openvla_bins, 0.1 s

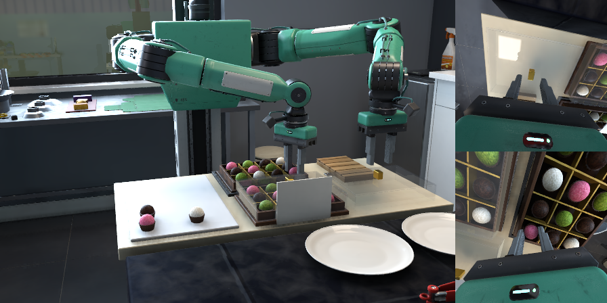R 185 46 1279, 2 96 27, -70 -18 69, 30. L 385 19 1175, 2 96 27, -97 8 -24, 40. Base. Camera 1205, -2 -96 -28

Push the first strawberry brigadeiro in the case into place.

128 128 128 128 128 128 66 128 128 128 128 128 128 93 128 128 128
